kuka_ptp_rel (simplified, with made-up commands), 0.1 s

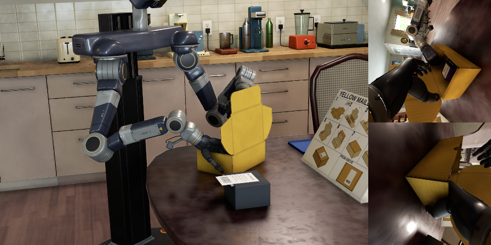R joints 56 34 -80 102 46 -58 -76, 515 -99 771, 67 -8 -74, -2 99 -13, 5, tips 12 37 123, 21 57 124, 4 57 124, -12 57 121, -28 57 109. L joints 51 31 -51 114 69 -84 -82, 458 105 892, 61 -21 -77, 17 98 -13, 67, tips 15 -4 125, 21 -85 125, 4 -87 125, -13 -88 122, -28 -89 109. Torso joints 485. Base. Camera 1571 -1430 1368, -66 71 -24, 74 67 -4

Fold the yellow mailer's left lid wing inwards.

R: GRIP(0.0)
L: PTP_REL {A1 2.09, A2 -1.17, A3 1.51, A4 -1.88, A5 3.24, A6 0.07, A7 -6.97}
L: GRIP(53.5)
L: SET_thumb({thumb_x 0.9, thumb_y -6.7, thumb_z 0.2})
L: SET_index({index_x 0.0, index_y 3.8, index_z 0.0})
L: SET_middle({middle_x 0.0, middle_y 2.2, middle_z 0.0})
